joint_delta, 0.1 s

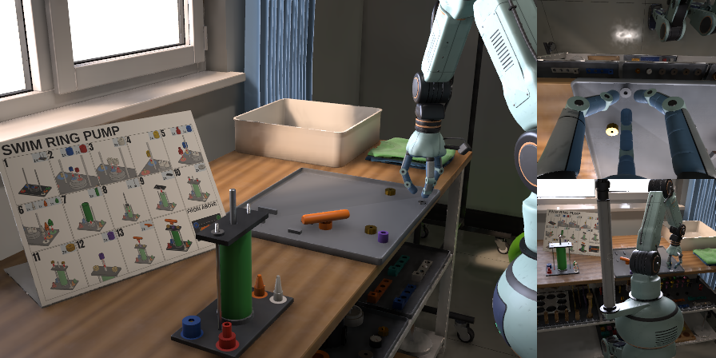R joints 55 22 119 17 35 -120, 217 -347 42, 0 1 -100, 63 78 1, 25, tips 0 -20 147, 18 10 147, -18 10 147. Torso joints 144. Base. Camera 119 1156 565, 30 -90 -32, -95 -31 0

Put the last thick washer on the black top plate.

R500503501502496498501t500500499i500500500m500500500 B500500500
